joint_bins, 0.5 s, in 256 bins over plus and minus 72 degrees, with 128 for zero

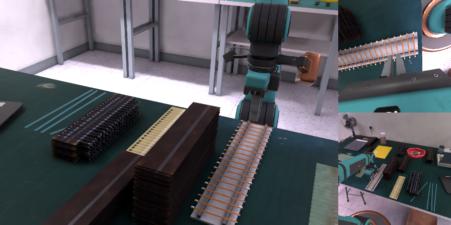R joints -4 -23 134 0 69 -83, 399 25 78, 0 0 -100, -100 6 0, 10. Camera 1165 100 470, -82 -33 -47, -37 93 1

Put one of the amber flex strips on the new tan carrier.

128 136 130 128 118 128 23
